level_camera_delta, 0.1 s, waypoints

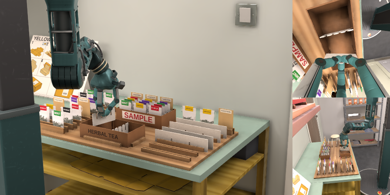R -155 511 1656, -4 100 4, -97 -3 -24, 0, tips 0 -7 151, 6 3 152, -9 5 153. Base. Camera 614, 0 27 96, 100 1 0

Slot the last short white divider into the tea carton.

R500501500500484500503t500512493i483490488m520489487 B500500500
